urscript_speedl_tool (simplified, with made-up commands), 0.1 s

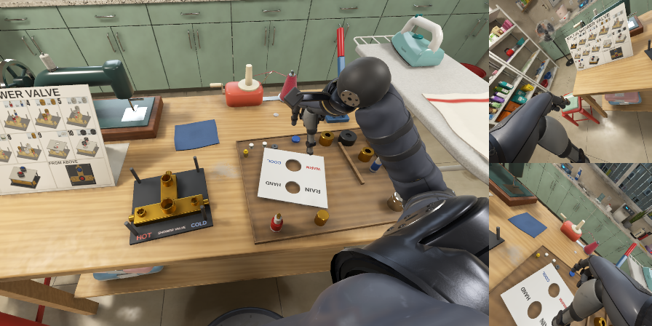R 141 381 413, -1 100 -1, -22 0 98, 63, tips 15 -8 124, 15 97 125, 6 44 75, -10 40 66, -22 39 60. L -524 280 -101, 0 100 0, 65 0 -76, 96, tips 15 12 123, 21 -106 124, 4 -106 125, -13 -107 122, -28 -104 102. Base. Head -30 50. Camera 593, 0 77 64, 100 0 0

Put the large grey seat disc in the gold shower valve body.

right: speedl(in_tool([-0.010, 0.011, 0.085, 0.03, 0.26, -0.65]), a=5)
right: rq_move(129)
right: set_thumb([0.001, 0.021, -0.007])
right: set_index([0.000, -0.041, -0.059])
right: set_middle([0.000, 0.000, 0.000])
right: set_ring([0.000, 0.000, 0.000])
right: set_little([0.000, 0.000, 0.000])
left: speedl(in_tool([0.000, 0.000, 0.000, 0.00, 0.00, 0.00]), a=5)
left: rq_move(0)
left: set_thumb([0.000, 0.000, 0.000])
left: set_index([0.000, 0.000, 0.000])
left: set_middle([0.000, 0.000, 0.000])
left: set_ring([0.000, 0.000, 0.000])
left: set_little([0.000, 0.000, 0.000])
set_base([0.000, 0.000, 0.00])
set_head([0.00, 0.00])
